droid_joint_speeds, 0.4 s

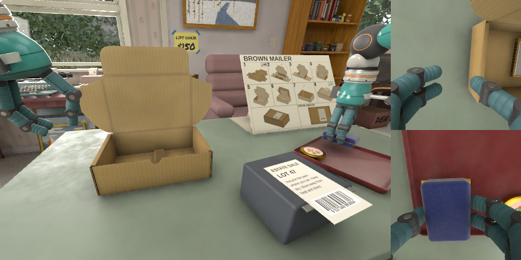R joints 75 84 -73 72 -81 72 74, 503 -527 50, -2 0 -100, -36 93 0, 45, tips 0 -41 145, 12 22 146, -12 22 146. L joints 96 63 -74 100 -92 71 -31, 548 153 140, 18 -17 -97, -2 -99 16, 32, tips 0 25 145, 12 -24 146, -12 -24 147. Torso joints 436. Base. Camera 193 -24 249, 89 -24 -39, -26 -97 0

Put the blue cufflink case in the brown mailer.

[0.11, 0.09, 0.06, 0.06, 0.01, 0.17, 0.01, 0.76, 0.000, 0.000, 0.000, 0.000, 0.000, 0.000, 0.000, 0.000, 0.000, 0.00, 0.00, 0.00, 0.00, 0.00, 0.00, 0.00, 0.75, 0.000, 0.000, 0.000, 0.000, 0.000, 0.000, 0.000, 0.000, 0.000, 0.000, 0.000, 0.000, 0.000]
